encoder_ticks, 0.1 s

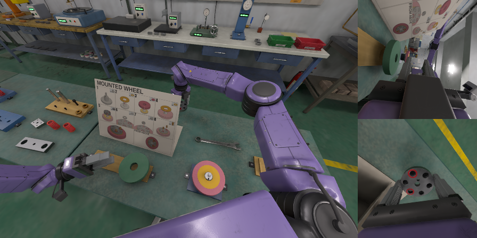R joints 100 23 72 62 75 98 -17, 628 -159 81, 0 0 -100, 40 -92 0, 80. L joints 139 34 -16 121 89 -100 -46, 371 195 127, 10 -100 0, 0 0 100, 32. Torso joints 734. Base. Head -14 50. Camera 125 -19 586, 62 -16 -77, -25 -97 0
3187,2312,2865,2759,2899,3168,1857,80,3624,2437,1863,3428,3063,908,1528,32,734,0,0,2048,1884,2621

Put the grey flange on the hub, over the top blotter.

3223,2308,2863,2753,2905,3208,1835,71,3624,2437,1862,3429,3063,908,1527,32,735,0,0,2048,1884,2621
